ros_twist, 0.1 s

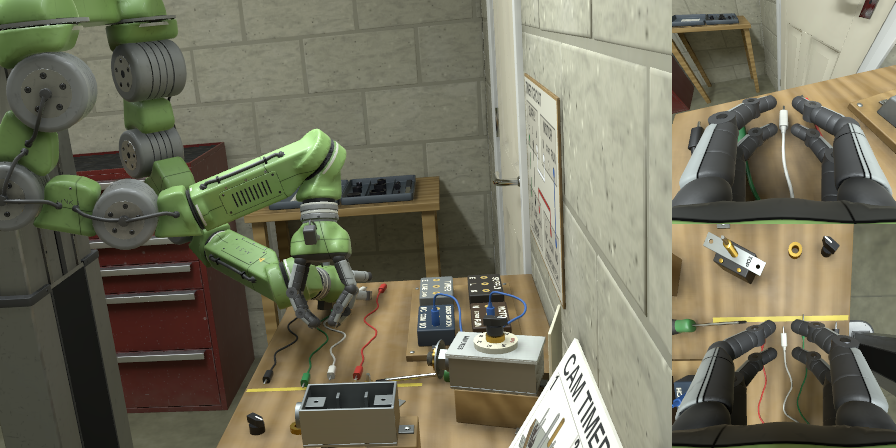R 444 -188 101, 0 -38 -93, -100 0 0, 16, tips 18 -16 147, 18 16 147, -18 17 147, -18 -17 147. L 451 174 27, 36 87 -34, 92 -38 0, 16, tips 18 16 147, 18 -16 147, -18 -15 146, -18 17 147. Base. Camera 649 -1298 544, -15 96 -25, 99 12 -10

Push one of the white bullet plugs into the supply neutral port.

right_twist: {linear: {x: 0.000, y: 0.000, z: 0.000}, angular: {x: 0.00, y: 0.00, z: 0.00}}
right_gripper: {position: 0.016}
right_thumb: {thumb_x: 0.000, thumb_y: 0.000, thumb_z: 0.000}
right_index: {index_x: 0.000, index_y: 0.000, index_z: 0.000}
right_middle: {middle_x: 0.000, middle_y: 0.000, middle_z: 0.000}
right_ring: {ring_x: 0.000, ring_y: 0.000, ring_z: 0.000}
left_twist: {linear: {x: 0.000, y: 0.000, z: 0.000}, angular: {x: 0.00, y: 0.00, z: 0.00}}
left_gripper: {position: 0.009}
left_thumb: {thumb_x: 0.000, thumb_y: -0.031, thumb_z: 0.000}
left_index: {index_x: 0.000, index_y: 0.025, index_z: 0.000}
left_middle: {middle_x: 0.000, middle_y: 0.026, middle_z: -0.002}
left_ring: {ring_x: 0.000, ring_y: -0.023, ring_z: 0.000}
cmd_vel: {linear: {x: 0.000, y: 0.000}, angular: {z: 0.00}}
